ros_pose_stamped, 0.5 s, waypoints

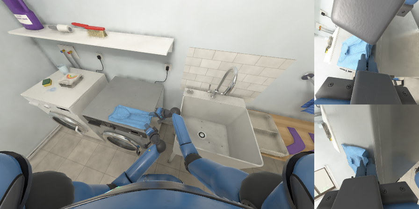R 587 49 28, 29 78 -56, -16 -54 -83, 7. L 483 77 31, 80 41 -44, -17 -53 -83, 8. Base. Camera 107 0 747, 63 0 -77, 0 -100 0
right_pose: {position: {x: 0.5868, y: 0.0491, z: 0.0276}, orientation: {x: -0.872, y: 0.141, z: -0.093, w: 0.460}}
right_gripper: {position: 0.0071}
left_pose: {position: {x: 0.4832, y: 0.0768, z: 0.0306}, orientation: {x: -0.797, y: 0.286, z: -0.362, w: 0.389}}
left_gripper: {position: 0.0082}
base: {forward: 0.0000, left: 0.0000, turn_left: 0.000}

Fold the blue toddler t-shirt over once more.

right_pose: {position: {x: 0.5961, y: 0.0773, z: 0.0602}, orientation: {x: -0.882, y: 0.144, z: -0.090, w: 0.439}}
right_gripper: {position: 0.0042}
left_pose: {position: {x: 0.4921, y: 0.1049, z: 0.0624}, orientation: {x: -0.808, y: 0.278, z: -0.365, w: 0.371}}
